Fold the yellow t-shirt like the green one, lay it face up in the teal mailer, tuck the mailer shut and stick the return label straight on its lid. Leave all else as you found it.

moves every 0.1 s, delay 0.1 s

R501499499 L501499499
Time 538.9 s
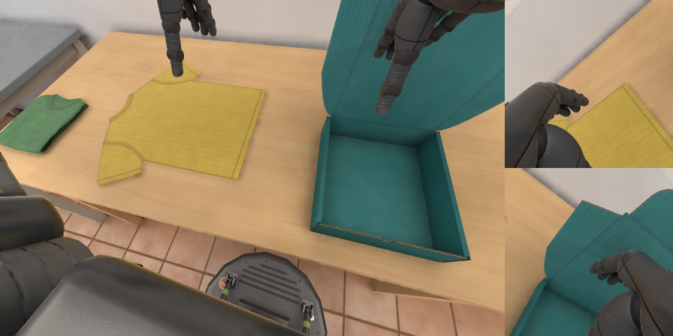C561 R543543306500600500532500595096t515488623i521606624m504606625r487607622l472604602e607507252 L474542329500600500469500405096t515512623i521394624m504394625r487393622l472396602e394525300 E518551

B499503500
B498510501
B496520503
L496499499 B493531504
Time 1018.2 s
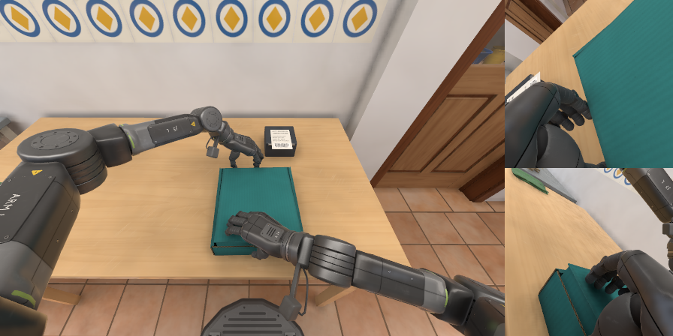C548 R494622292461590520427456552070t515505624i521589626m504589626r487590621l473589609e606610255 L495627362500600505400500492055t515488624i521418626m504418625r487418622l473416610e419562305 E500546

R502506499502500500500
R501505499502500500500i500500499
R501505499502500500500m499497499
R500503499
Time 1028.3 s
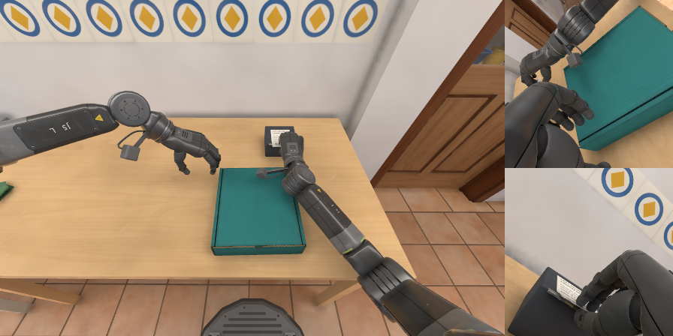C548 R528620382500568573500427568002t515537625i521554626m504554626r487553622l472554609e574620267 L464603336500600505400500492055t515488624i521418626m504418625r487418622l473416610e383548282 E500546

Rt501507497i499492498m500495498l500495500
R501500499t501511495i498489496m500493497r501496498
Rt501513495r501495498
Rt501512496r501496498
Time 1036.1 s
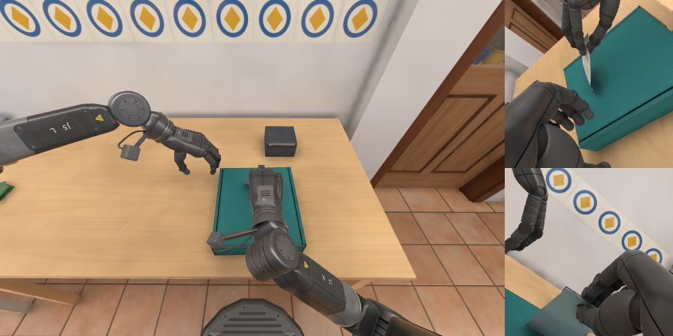C548 R503604327498568573498427568000t515540624i520551626m504552625r488546620l472549609e568629248 L464603337500600506400500492055t515488624i521418626m504418625r487418622l473416610e384548283 E500546

R501508491
R501508490e505501493
R501508490
R502509490
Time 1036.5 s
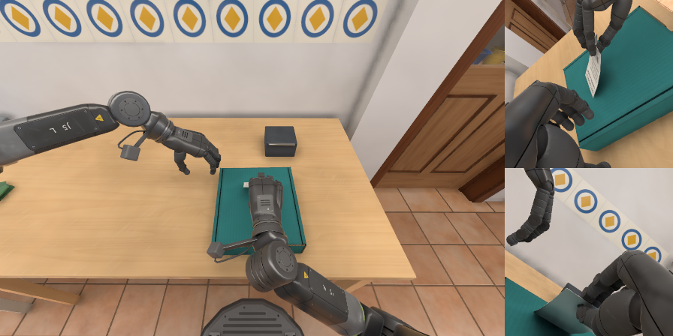C548 R503607323498568573498426568000t515540624i520551626m504552625r488546620l472549609e570630244 L464603337500600505400500492055t515488624i521418626m504418625r487418622l473416610e384548283 E500546

R502510491
R501510492
R501510493
R501510493
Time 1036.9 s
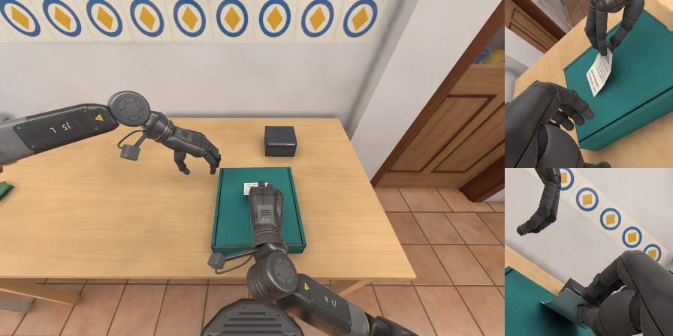C548 R504611320498568573498426568000t515540624i520551626m504552625r488546620l472549609e572630240 L464603337500600506400500492055t515488624i521418626m504418625r487418622l473416610e384548283 E500546

R501510494
R501510495
R501510496
R501509497
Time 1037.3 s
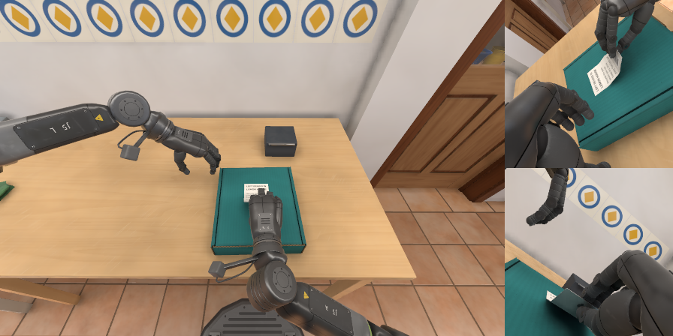C548 R504616318498568573498427568000t515540624i520551626m504552625r488546620l472549609e574630237 L464603337500600506400500492055t515488624i521418626m504418625r487418622l473416610e384548283 E500546

R501508497
R501508497
R501508498
Re502499501 L501499500
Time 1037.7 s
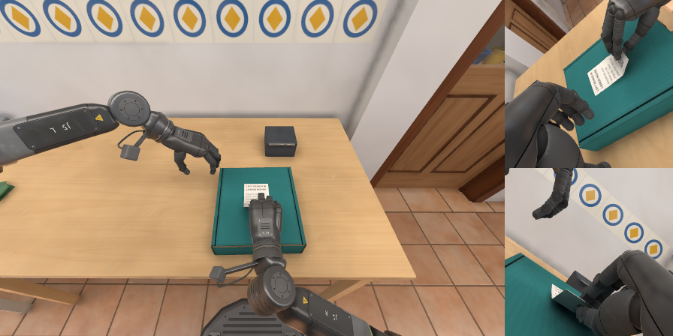C548 R504619317498568574498426568000t515540624i520551626m504551625r487548621l472549609e575630235 L464602337500600506400500492055t515488624i521418626m504418625r487418622l473416610e384548283 E500546

hold
R501501501r501497499
hold
hold
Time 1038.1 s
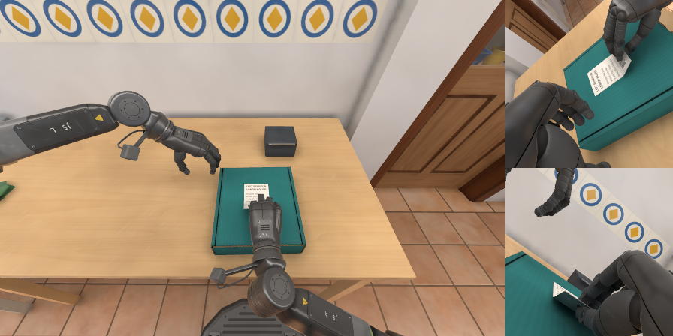C548 R504620317498568574498426568000t515540624i520551626m504551625r487548622l472549609e575630236 L464603337500600506400500492055t515488624i521418626m504418625r487418622l473416610e384548283 E500546

Rt501510496i500493497r501496498 L506500500t500497500i500502500m500502501r500503500l500501500
L512501499499500500500t500492500i500508500m500508501r500509500l500507500
L517502499499499499500t500488500i500512500m500512500r500512500l500510500
L520502499499499499500t500497500i500502500m500501500r500505500l500506499
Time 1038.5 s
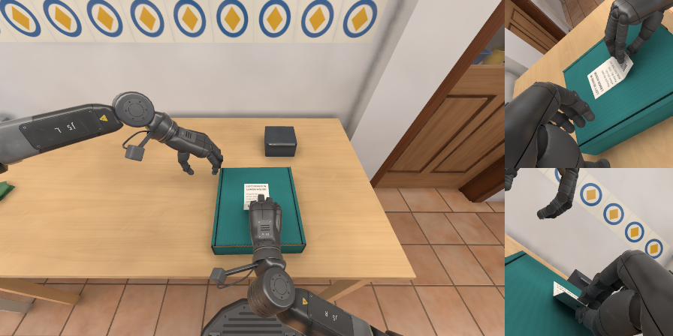C548 R504620317498568573498426568000t515539624i521551625m504551625r487548621l472549609e575630236 L468603336500600505400501491040t515481625i521426626m504426626r487426622l473423610e385548285 E500546

Rm500498499 L521503498499499499500t500491499i500504499m500502499r500504500l500505500
L522504499499499499500t499498500i500504500m500504500l500501500
L524506499498499499500t500498499i500504499m500502499l500502500
L524507499t500492498i500507499m500504499
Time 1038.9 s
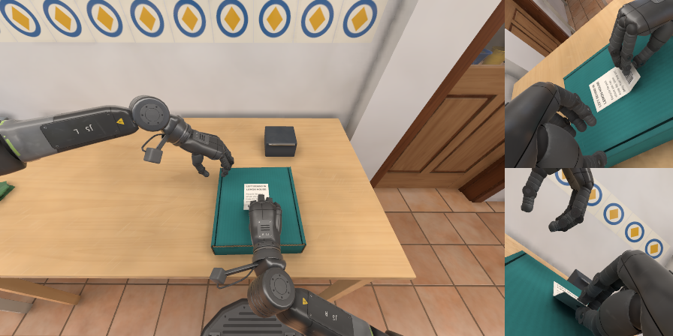C548 R504620317498568573498427568000t515539624i521551625m504551625r487548621l472549609e575630236 L477605336502600503401502490031t515476624i521430625m504429625r487430622l473427609e390549289 E500546

L525507498499499499500t500499500i500501500m500501500
L525507498499499499500t500495500i500503500m500502500
L525508498499499499500t500504502i500497501m500500501e517499513
L524509498499499499500t500503501
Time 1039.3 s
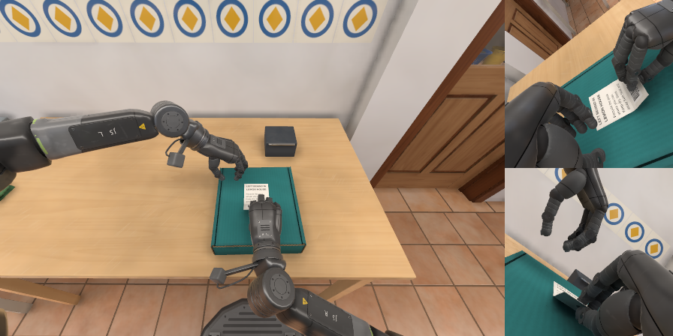C548 R504620317498568573498427568000t515539624i521551625m504551625r487548621l472549609e575630236 L487609335503600501401503489025t515472624i521433625m504430625r487430622l473428609e396549294 E500546

L524510498i500498500
L523511497
Rr501496498 L522512497
L520511497
